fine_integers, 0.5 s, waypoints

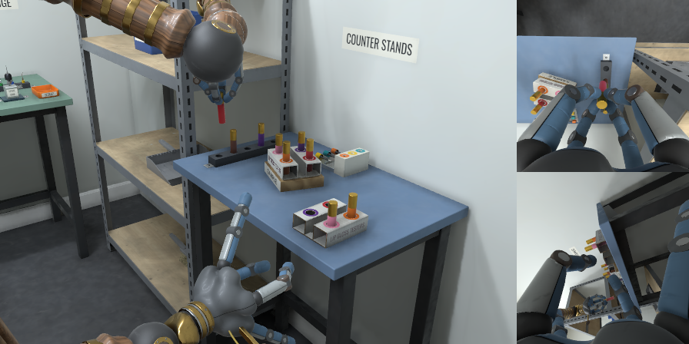R 602 60 819, 65 76 1, -70 60 -37, 40, tips 0 -30 179, 146 0 158, 0 30 179, -146 0 157. L 453 598 1002, 5 4 -100, -99 12 -5, 13, tips 0 15 178, 17 0 178, 0 -17 178, -15 0 179. Base. Camera 591 -729 1366, -2 91 -40, 100 3 0
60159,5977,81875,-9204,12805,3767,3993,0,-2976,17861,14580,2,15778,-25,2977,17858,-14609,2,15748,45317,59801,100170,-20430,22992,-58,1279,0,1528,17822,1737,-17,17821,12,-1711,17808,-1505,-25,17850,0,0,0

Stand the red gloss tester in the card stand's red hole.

60188,5893,81848,-9195,12812,3778,4013,0,-2918,17865,14523,2,15787,-11,2946,17839,-14551,2,15754,53200,50779,103122,-20307,22898,-409,0,0,152,16992,-354,-12,16573,8,387,16573,599,-17,16532,8,10,2
